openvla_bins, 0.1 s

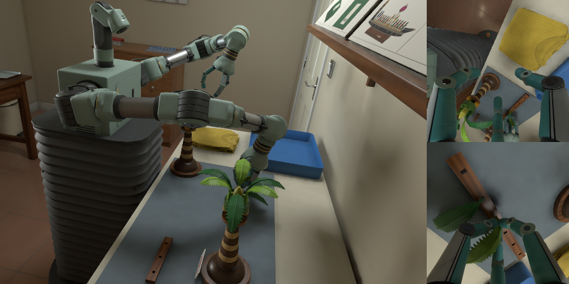R 102 145 1066, -36 80 48, -31 -59 75, 2, tips 0 -9 146, 8 5 146, -8 4 146. L 0 -223 1292, -42 83 36, 61 -4 79, 70, tips 0 43 146, 37 -21 147, -37 -21 146. Base. Camera 648, 10 -90 -43

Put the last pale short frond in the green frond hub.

129 125 126 128 128 128 0 128 128 128 128 128 128 128 128 128 128 128 128 128 128 128 126 128 128 128 128 128 128 128 128 128 128 128 128
